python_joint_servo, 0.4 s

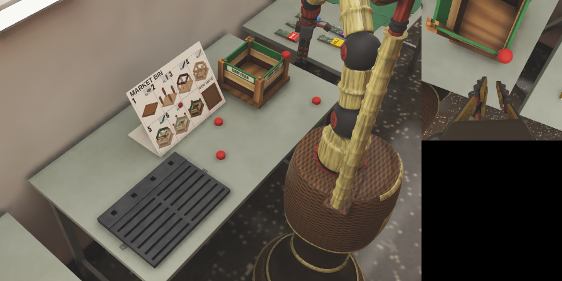R joints 54 17 31 87 0 44 -71, 375 -477 1010, 1 -1 -100, 28 -96 1, 22. Torso joints 290. Base. Camera -118 1139 2306, 34 -57 -75, -86 -50 0
arm.servo_j([0.948, 0.297, 0.548, 1.511, 0.005, 0.775, -1.234])
arm.gripper.move(0.022)
torso.move(0.290)
base.move(0.000, 0.000, 0.000)

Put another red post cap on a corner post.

arm.servo_j([1.053, 0.244, 0.652, 1.647, 0.008, 0.588, -1.334])
arm.gripper.move(0.062)
